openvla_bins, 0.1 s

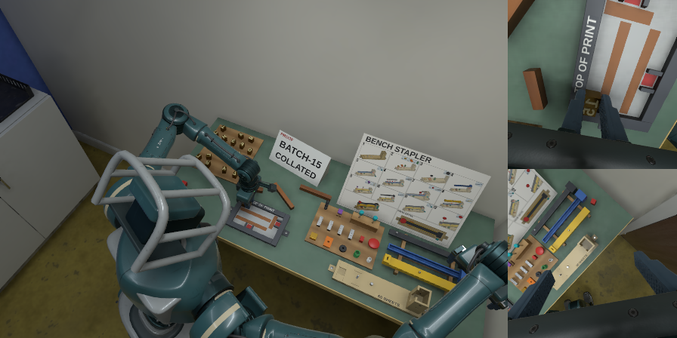R 507 262 826, 25 45 86, 48 71 -51, 110. L -17 127 1345, 0 58 81, -45 73 -52, 21. Base. Camera 1203, 1 -59 -81

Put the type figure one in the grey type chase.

128 128 128 128 128 128 255 128 129 129 128 128 128 0 128 128 128
